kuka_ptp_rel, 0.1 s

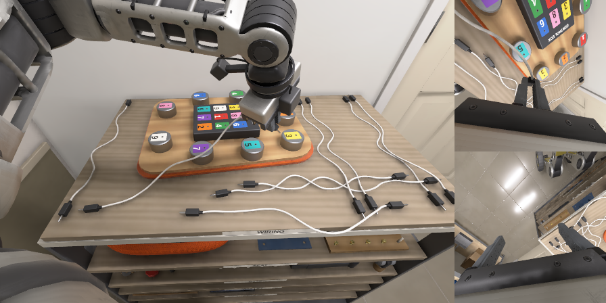R joints -6 116 28 105 -60 102 -154, 342 -381 292, 0 0 -100, 0 100 0, 110. L joints 110 37 -101 114 78 -77 -23, 473 108 172, 45 -3 -89, 87 -22 45, 12. Torso joints 346. Base. Head 26 43. Camera 114 36 423, 65 32 -69, 44 -90 0

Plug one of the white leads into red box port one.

R: PTP_REL {A1 -0.02, A2 0.01, A3 0.00, A4 0.07, A5 -0.01, A6 -0.05, A7 0.06}
L: PTP_REL {A1 0.36, A2 -0.94, A3 -2.38, A4 -2.60, A5 -1.68, A6 -1.70, A7 -7.80}
L: GRIP(0.3)
